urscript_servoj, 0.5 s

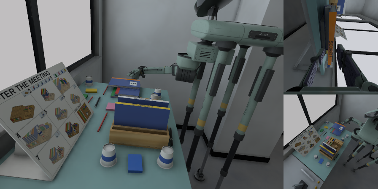R joints 98 78 -101 71 -11 95 162, 590 -302 822, 33 94 -3, -5 5 100, 36. Torso joints 585. Base. Camera 460 983 1269, 1 -91 -41, -99 -6 10
servoj([1.7174, 1.3658, -1.7664, 1.2375, -0.1905, 1.6609, 2.8288])
rq_move(179)
set_torso([0.585])
set_base([0.000, 0.000, 0.0000])

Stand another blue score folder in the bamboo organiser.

servoj([1.7212, 1.3855, -1.8262, 1.2438, -0.1192, 1.6407, 2.8398])
